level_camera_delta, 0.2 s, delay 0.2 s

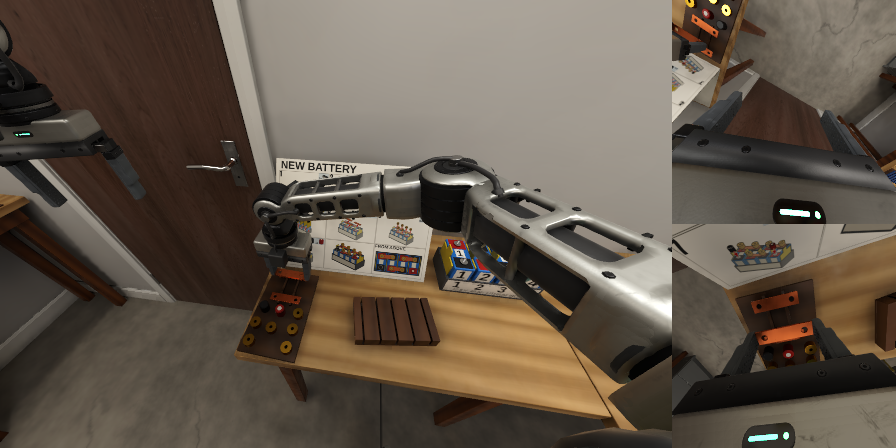R -112 455 326, 0 100 0, 98 0 -19, 75. L -393 212 305, 0 100 0, -98 0 -17, 110. Base. Camera 533, 0 67 74, 100 0 0

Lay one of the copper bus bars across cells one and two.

R598444516499499500490 L500500500 B500500500
